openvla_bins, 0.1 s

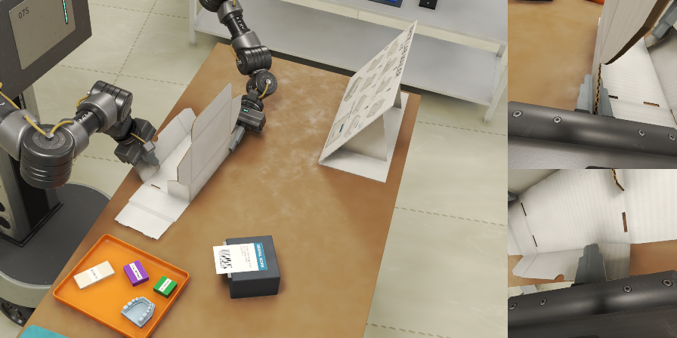R -266 -21 1673, 34 50 80, -43 84 -34, 0. L -66 -65 1766, -42 85 -32, -90 -35 27, 3. Base. Camera 2067, 7 -70 -71

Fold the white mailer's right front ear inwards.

131 121 114 116 134 125 35 128 128 128 128 128 128 0 128 128 128
